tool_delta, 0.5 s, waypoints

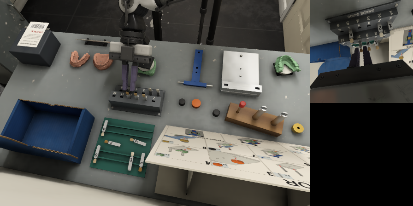R -122 524 301, -15 63 -76, 98 3 -17, 12. Base. Camera 609, -8 90 42, 100 9 0

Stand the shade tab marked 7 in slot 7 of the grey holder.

R419520531484507448500
